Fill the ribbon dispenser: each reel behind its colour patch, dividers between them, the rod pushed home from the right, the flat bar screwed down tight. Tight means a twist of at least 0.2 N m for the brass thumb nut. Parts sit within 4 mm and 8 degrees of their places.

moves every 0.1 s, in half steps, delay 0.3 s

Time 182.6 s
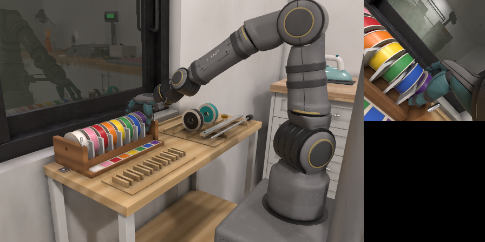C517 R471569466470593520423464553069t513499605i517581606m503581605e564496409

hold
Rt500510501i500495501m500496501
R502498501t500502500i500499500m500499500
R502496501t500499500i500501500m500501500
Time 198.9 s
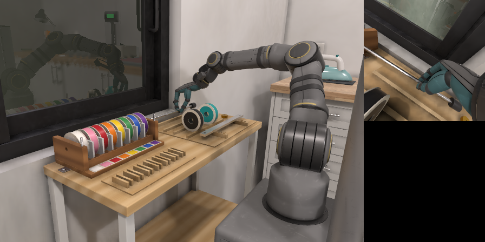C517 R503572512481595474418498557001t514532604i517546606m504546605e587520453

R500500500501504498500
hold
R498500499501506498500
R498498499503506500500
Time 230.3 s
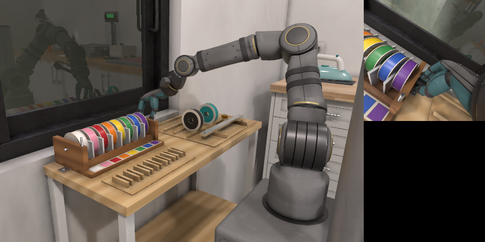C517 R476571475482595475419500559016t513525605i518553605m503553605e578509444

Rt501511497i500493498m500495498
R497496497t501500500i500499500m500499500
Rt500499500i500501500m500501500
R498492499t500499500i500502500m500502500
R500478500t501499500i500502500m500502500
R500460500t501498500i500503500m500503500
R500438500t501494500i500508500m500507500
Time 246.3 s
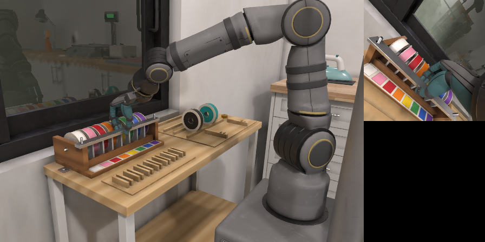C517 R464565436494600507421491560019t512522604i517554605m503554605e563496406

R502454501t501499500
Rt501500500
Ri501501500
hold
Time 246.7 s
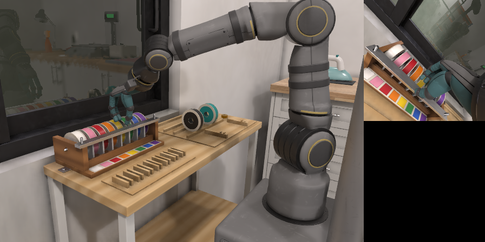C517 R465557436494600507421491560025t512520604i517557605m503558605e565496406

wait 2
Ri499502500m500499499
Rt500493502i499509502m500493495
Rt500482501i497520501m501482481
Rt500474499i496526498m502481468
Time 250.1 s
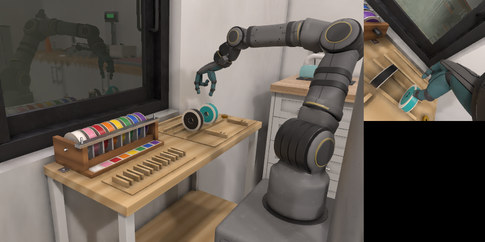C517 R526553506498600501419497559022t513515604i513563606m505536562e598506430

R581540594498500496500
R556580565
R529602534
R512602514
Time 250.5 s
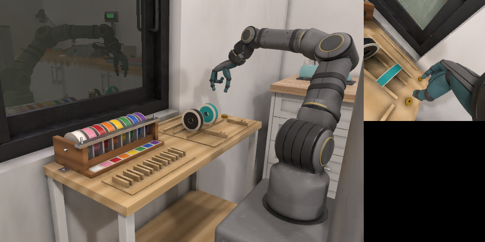C517 R542554524499600500419499559022t513515604i513563606m505536562e601514440

R502576504
R500544500
hold
hold
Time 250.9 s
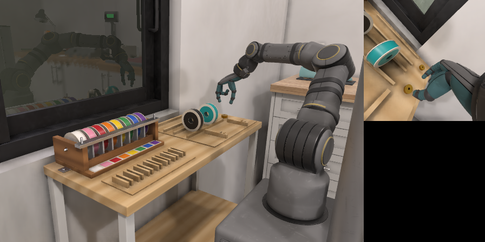C517 R547568530500600500419500558022t513515604i513563606m505536562e603521446

hold
hold
hold
hold
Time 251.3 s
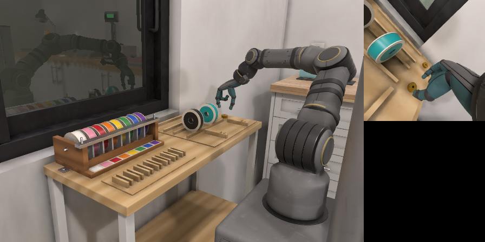C517 R547572530500600500419500558022t513515604i513563606m505536562e604522447

hold
R497500500
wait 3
R497518500
R499538502
R499552502
R499552502
R500538500
hold
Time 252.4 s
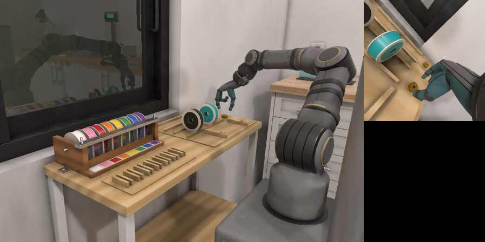C517 R547575530500600500419500559022t513515604i513563606m505536562e605524448

R498508499
hold
Ri499500500
hold
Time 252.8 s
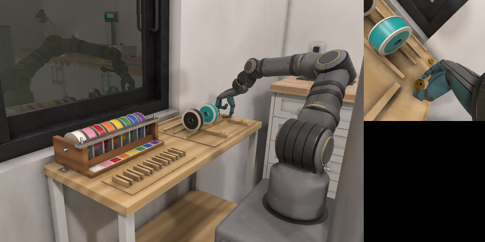C517 R547581530500600500419500558022t513515604i513563606m505536562e605525448

Rt500503500i500497500
Rt500505500i500494500
Rt500505500
Rt500504500i500494500
Rt500504500i500493500
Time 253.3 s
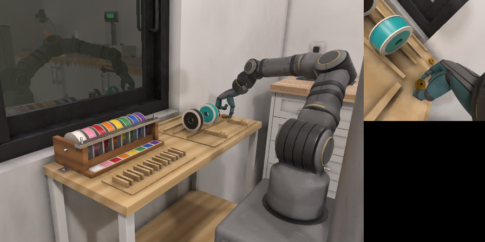C517 R547581530500600500419500559021t513516604i513563606m505536562e605525448

Rt500504500i501493500
Rt500504500i501492499
Rt500503499i501494498
Rt500507498i501491497m500500498
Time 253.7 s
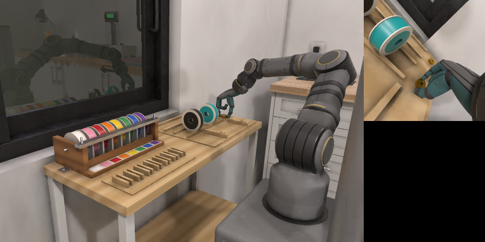C517 R547581530500600500419500559014t513521605i512557606m505536562e605525448

Rt501511497i501488496m500500497
Ri501489497
Rt502512497m500500497
R499496502
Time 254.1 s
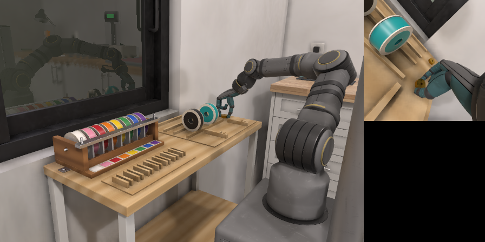C517 R547581530500600500419500559012t513521604i513554605m505537561e605525448

R499472502m500500497
R499440502
R499400502
R497374497500498500500m500500498
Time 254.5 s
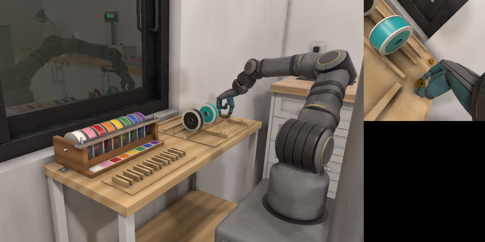C517 R547581530500600500419500559011t513522604i513554605m505537558e605525448

R486364486500490500500
R471372469500480500500
R454408452500468500500m500500498
R442446441500458500500
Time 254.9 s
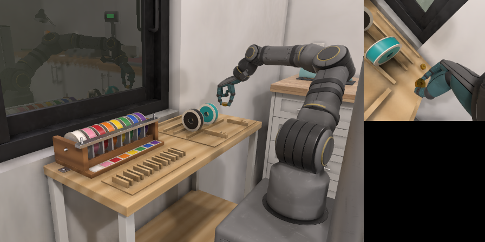C517 R547566530500600500419500558011t513522604i513554605m505537556e603522447

R436476433500452500500
R431492429500450500500m500501499
R431498426500448500500
R431498426499448502500
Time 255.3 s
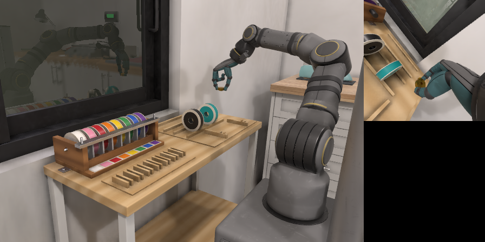C517 R540552523500600500410500544011t513522604i513554605m505537554e600519446

R431498426499448502500
R431500429497448500500
R431500429500448500500
R431500429500448500500
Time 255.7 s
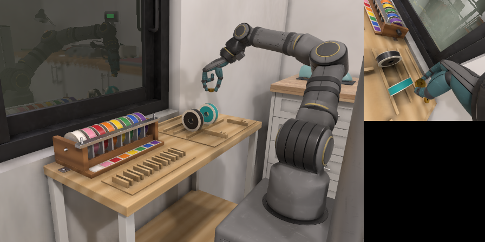C517 R529552512500600500401500517012t513522604i513554605m505538553e600519447

R431498426500448500500
R431500426500450500500
R431500426498450499500
R432500428500450500500
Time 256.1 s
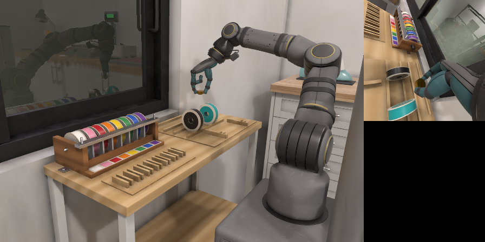C517 R519552500500600500401500489012t513522604i513554605m505538553e597521450

R431500429500448500500
R431500429499448502500
R430500428499448502500
R431498429499450502500
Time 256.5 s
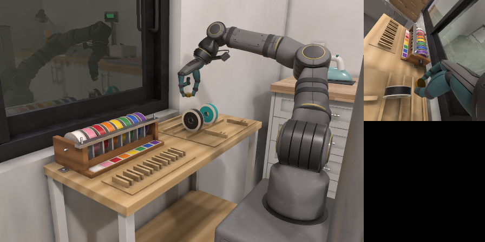C517 R508552489500600500407500463012t513522604i513554605m505538553e592522453

R431498426500450500500
R432500428500450500500
R432504428500448500500
R434510432500450500500
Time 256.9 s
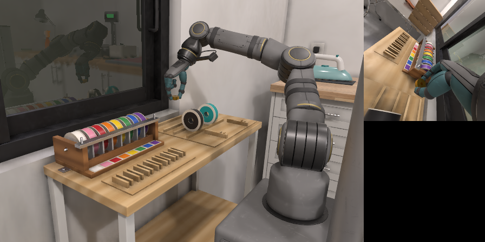C517 R497552478500600500421500438012t513522604i513554605m505538553e583524457

R447524445500460500500
R463534460500472500500
R479532478
hold
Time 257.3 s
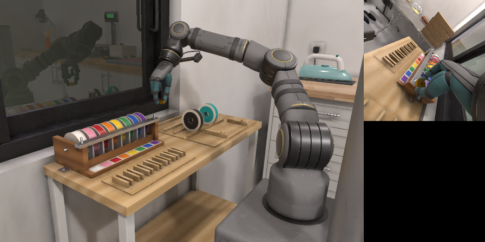C517 R487552466500600500441500419012t513522604i513554605m505538553e571526459

hold
hold
hold
hold
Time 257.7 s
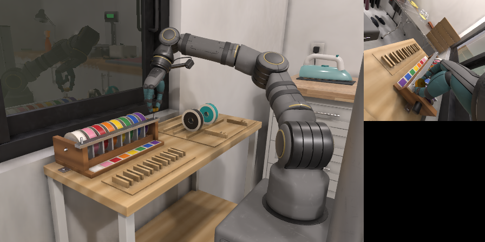C517 R484557463500600500448500414012t513522604i513554605m505538553e566528460

R501500498
R503502500
R503504500
R503506500
R503506500
R500508500
R500508500
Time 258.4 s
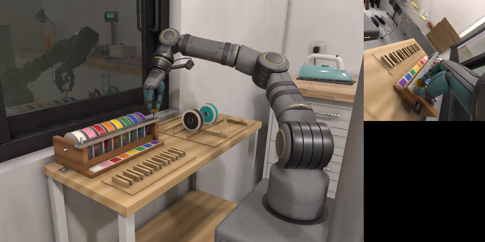C517 R484557462500600500448500414012t513522604i513554605m505538553e566528461

R500510500
R500510500
R500510500
R500508500
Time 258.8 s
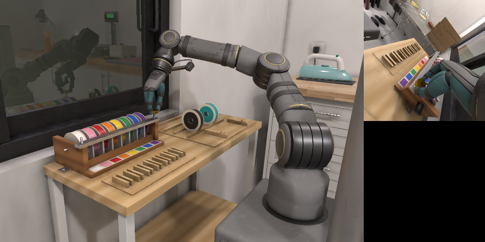C517 R484559462500600500448500414012t513522604i513554605m505538553e567528461

R500506500
R502506501
hold
hold
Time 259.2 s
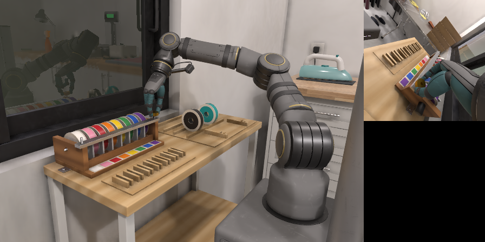C517 R484560462500600500448500414012t513522604i513554605m505538553e567529461

hold
R500500500t500508498i501491498
R499502502t500503499i500497499
Rt500499500i500501500
R499504504t500499500i500501500
R502502514t500498500i500502500
R502502527t500498500i500502500
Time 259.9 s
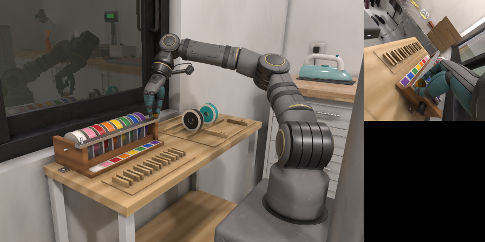C517 R484561462500600500448500414012t513522604i512555606m505538553e567529461

R497500539t500495500i500506499m500500501
R490502535t500497500m500499505
R471500497i501500499m500498506
R458500456i501497500m500499506
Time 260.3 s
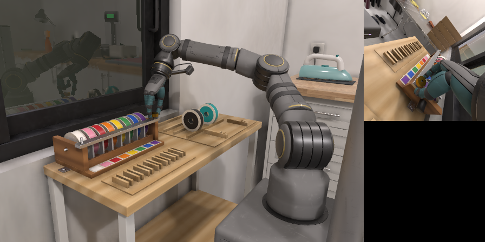C517 R484562464500600500449500414018t513520604i512562606m505538553e567530462

R473500447i501498500m500500505
R500500462
R525500479i500499500
R532498482
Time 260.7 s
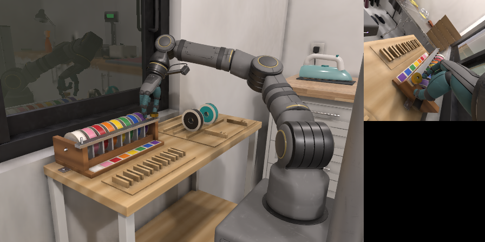C517 R480562464500600500449500414020t513517604i513564605m505536559e563530462

R533498472t505501501m500500501
R531498471t507504501
R539498503t508507500
R545500543t506509500
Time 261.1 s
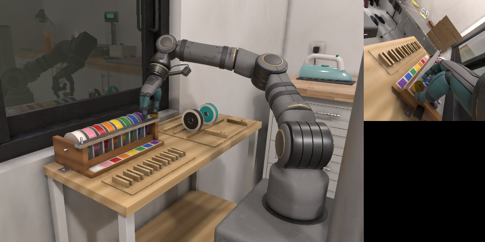C517 R482562460500600500448500414025t507512604i513562605m505536562e566529461

R526500554t502505499
R499500540t499500500
R475500521t498499500
R468500518t498498500
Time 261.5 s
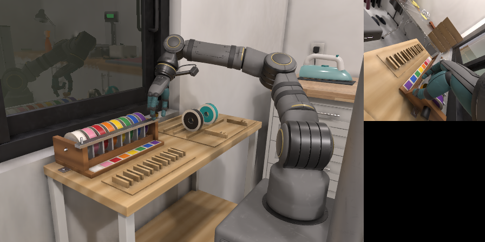C517 R488562461499600500448500414020t515517605i513562605m505536563e572528461

R469500529t498499500i499497500
R471500530
R463500496i499493500
R455500457500500500500i500492499
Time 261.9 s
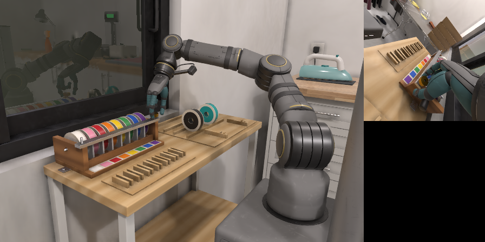C517 R485562465500600500449500414022t514517604i514567606m505536563e568530462

R474500446
R500500462i500501500
R525500479
R532498482
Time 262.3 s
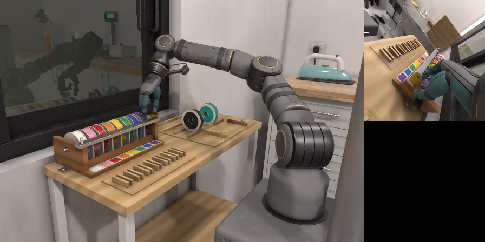C517 R480562464500600500449500414020t513516604i513560605m505536563e563531462

R531498474t504502500
R531498471t507504500
R537498504t508507500
R545498543t506509500
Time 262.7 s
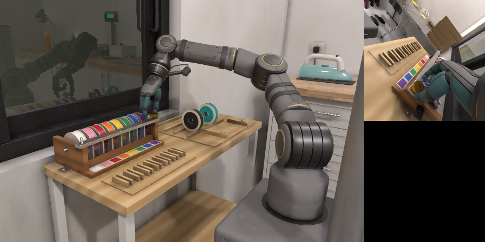C517 R482562460500600500449500414024t507512604i513562605m505536563e566529461

R527500553t502506500
R500500538t499501500
R475500521t498499500
R468500518t498498500
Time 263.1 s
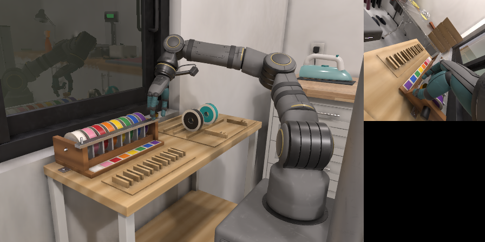C517 R488562461500600500449500414019t515517605i513562605m505536563e571528461

R469500529
R471500530i499495499
R463500496i500493499
R455500457i500492499
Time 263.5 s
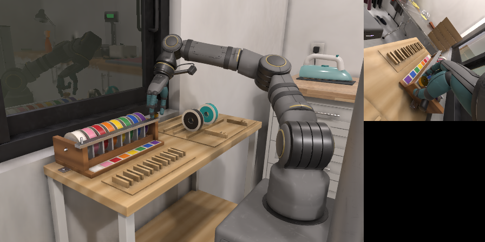C517 R485562465500600500449500414022t513517605i513567606m505536563e567530462

R474500446
R500500462i500500501
R525500479i500502501
R532500482
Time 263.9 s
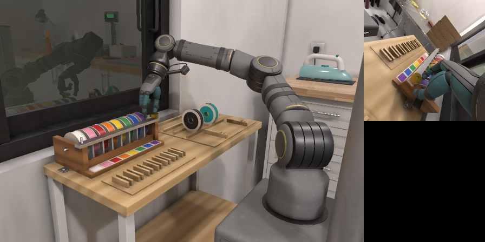C517 R480562464500600500449500414019t513517605i513560605m505536563e563531462

R531500474t504502500
R530498473t506505500
R537498504t507507500
R545498543t506509500
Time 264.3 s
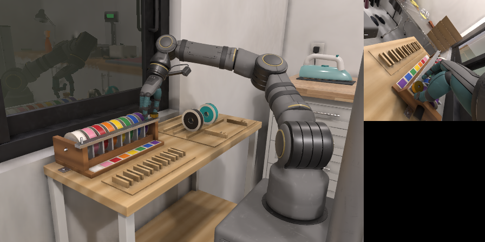C517 R482562460500600500449500414025t508512604i513562606m505536563e566529461

R527500553t502506499
R500500538t499501500
R475500521t498499500
R468500518t498498500
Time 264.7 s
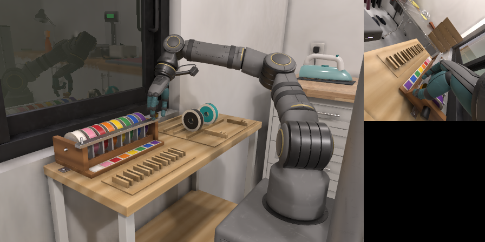C517 R488562461500600500449500414019t515517605i513562606m505536563e571528461

R469500529i499498499
R471500530i499495499
R463500496i500493499
R455500457i501492499
